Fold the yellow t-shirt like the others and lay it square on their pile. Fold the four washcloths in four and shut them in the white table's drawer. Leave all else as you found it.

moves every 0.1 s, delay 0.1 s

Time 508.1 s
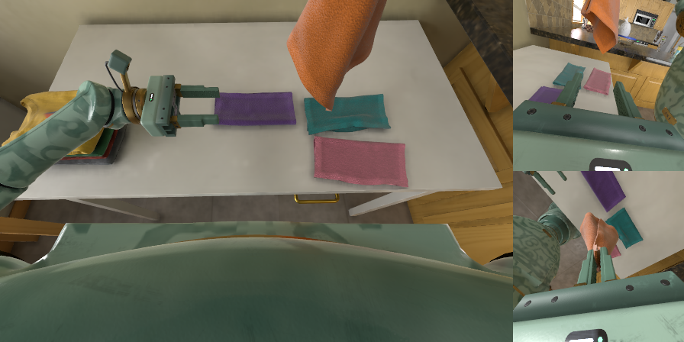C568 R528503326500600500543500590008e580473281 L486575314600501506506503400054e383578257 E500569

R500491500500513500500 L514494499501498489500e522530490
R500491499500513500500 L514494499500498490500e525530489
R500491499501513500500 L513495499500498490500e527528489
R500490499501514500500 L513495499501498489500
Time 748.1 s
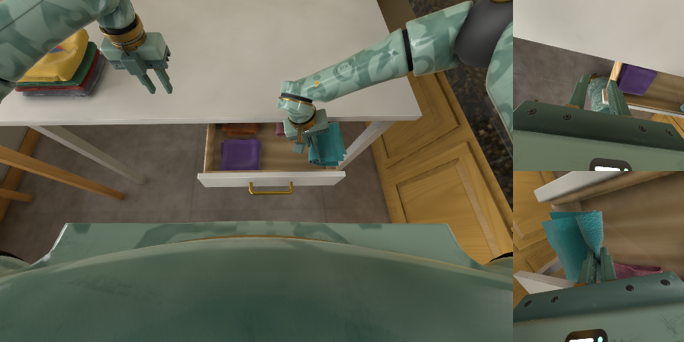C568 R546636326543590499410543499009e575538311 L442595342500600500600500501032e393552291 E500569

R486514499501500492500
R486514499500500493500
R486513499500500494500e477521497
R486513500500500495500e479522495
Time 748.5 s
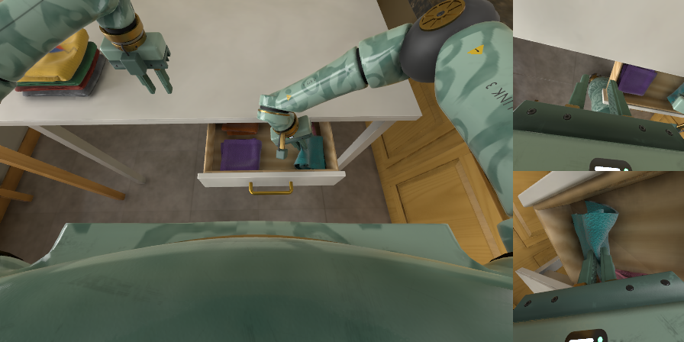C568 R540642326552585499415552499009e563546311 L442595342500600500600500501032e393552291 E500569

R485515500
R485516499
R485516499
R486514500
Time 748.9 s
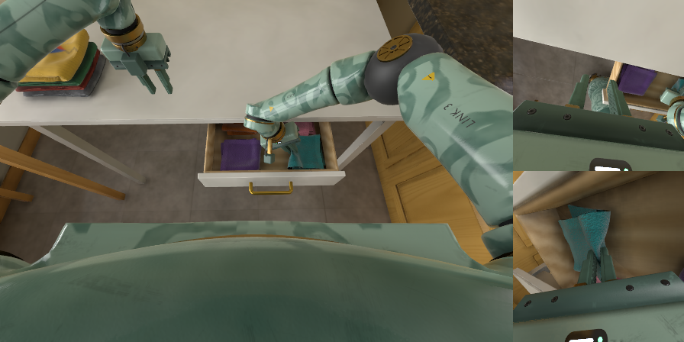C568 R534649326554584499416554499009e555554308 L442596342500600500600500501032e393552291 E500569

R489511500
R492507499e493511496
R496504499e498508498
hold
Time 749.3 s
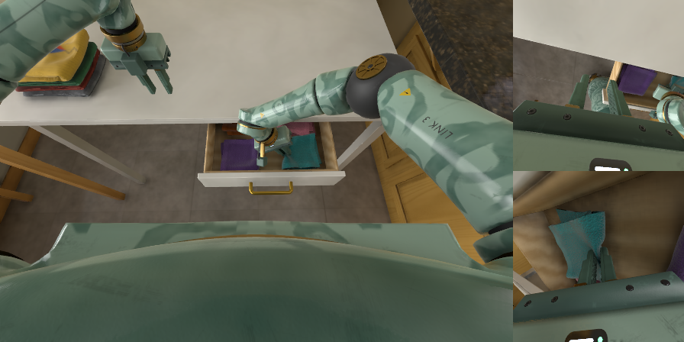C568 R530652326554584499416554499009e551558307 L442596342500600500600500501032e393552291 E500569

R499500500
hold
hold
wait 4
R500500500500500500517
